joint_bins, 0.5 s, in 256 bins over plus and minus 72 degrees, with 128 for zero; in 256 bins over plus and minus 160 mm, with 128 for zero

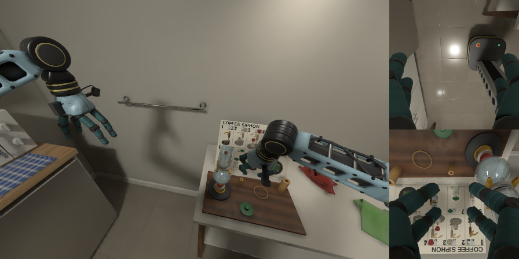R joints 86 43 -79 112 72 -91 -23, 506 -135 1071, 34 0 -94, 1 100 1, 36, tips 18 -26 132, 19 26 131, -19 25 131, -19 -26 131. L joints 159 70 -135 97 113 -110 112, 403 407 1230, 0 0 -100, 0 -100 0, 112, tips 19 66 131, 19 -66 131, -19 -66 131, -19 66 131. Torso joints 754. Base. Camera 140 18 1473, 81 16 -56, 20 -98 0

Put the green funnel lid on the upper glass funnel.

112 135 112 131 106 149 133 81 128 128 128 128 128 128 128 128 128 128 128 128 128 128 128 127 128 128 128 255 128 128 128 128 128 128 128 128 128 128 128 128 126 128 128 128
